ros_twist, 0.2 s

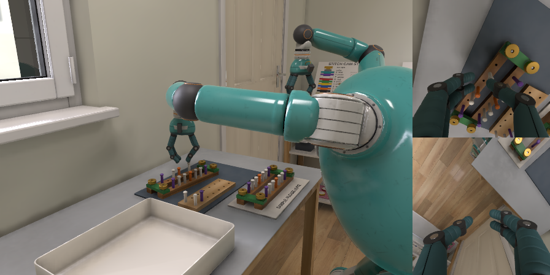R 348 -348 253, -1 0 -100, 68 74 -1, 29, tips 0 -24 145, 12 23 147, -12 23 147. L 619 57 75, 0 1 -100, -92 -39 -1, 19, tips 0 17 144, 12 -19 146, -12 -19 147. Base. Camera -55 900 445, 54 -80 -27, -83 -56 -2

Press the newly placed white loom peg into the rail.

right_twist: {linear: {x: 0.000, y: 0.000, z: 0.000}, angular: {x: 0.00, y: 0.00, z: 0.00}}
right_gripper: {position: 0.030}
right_thumb: {thumb_x: 0.000, thumb_y: 0.000, thumb_z: 0.000}
right_index: {index_x: 0.000, index_y: 0.000, index_z: 0.000}
right_middle: {middle_x: 0.000, middle_y: 0.000, middle_z: 0.000}
left_twist: {linear: {x: -0.003, y: -0.004, z: -0.016}, angular: {x: 0.00, y: 0.00, z: 0.00}}
left_gripper: {position: 0.023}
left_thumb: {thumb_x: 0.000, thumb_y: 0.005, thumb_z: 0.006}
left_index: {index_x: 0.000, index_y: 0.000, index_z: 0.000}
left_middle: {middle_x: 0.000, middle_y: 0.000, middle_z: 0.000}
cmd_vel: {linear: {x: 0.000, y: 0.000}, angular: {z: 0.00}}
